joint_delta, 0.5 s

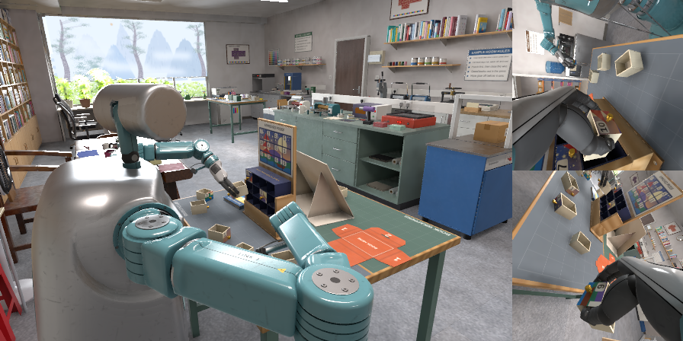R joints 96 62 -93 135 54 -58 21, 450 -179 131, 28 -19 -94, 57 82 0, 48, tips 15 15 124, 21 78 125, 4 78 125. L joints 80 84 -76 90 134 -60 -119, 495 421 142, 59 -8 -81, 14 99 0, 48, tips 15 -15 124, 21 -77 125, 4 -78 125. Torso joints 285. Base. Camera 9 -743 628, 44 85 -30, 88 -47 -3

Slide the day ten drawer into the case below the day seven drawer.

R500500500501500500500486t501520497i500488498m500492498 L501469506460502484485485t501481497i500512498m500507499 B500500500
